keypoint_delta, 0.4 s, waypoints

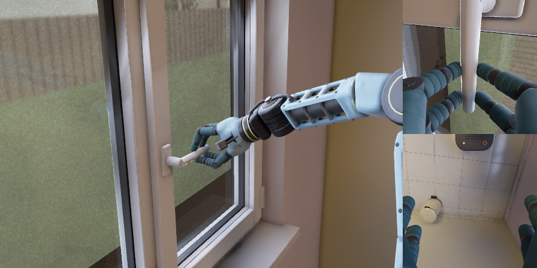R 645 208 543, 0 100 0, -91 0 42, 112, tips 19 -66 131, 19 66 131, -19 66 131, -19 -66 131. L -9 333 942, -74 49 46, -43 -87 24, 10, tips 18 13 129, 19 -13 131, -19 -14 131, -19 12 131. Camera 1804, -1 30 96, 100 3 0

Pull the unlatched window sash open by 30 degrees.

R502500499500501500500500500 L559495489492512474486494481t500472483i500544464m500545463r500458466
